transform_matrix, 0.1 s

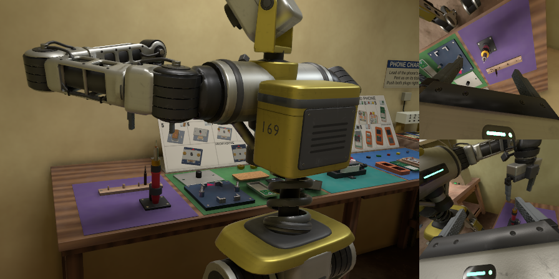R 320 -77 326, -35 91 -23, 92 38 8, 110. L 379 130 240, 0 0 -100, 69 72 0, 110. Base. Camera -528 505 452, 82 -52 -24, -52 -85 5
right matrix: -0.161 0.922 -0.353 0.320 0.187 0.380 0.906 -0.077 0.969 0.080 -0.233 0.326; gripper: 0.110
left matrix: -0.721 0.693 0.005 0.379 0.693 0.721 -0.004 0.130 -0.006 0.001 -1.000 0.240; gripper: 0.110
base: 0.000 0.000 0.000

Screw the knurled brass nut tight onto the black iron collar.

right matrix: -0.161 0.922 -0.353 0.320 0.187 0.380 0.906 -0.077 0.969 0.080 -0.234 0.326
left matrix: -0.800 0.600 0.005 0.394 0.600 0.800 -0.003 0.158 -0.006 0.001 -1.000 0.259
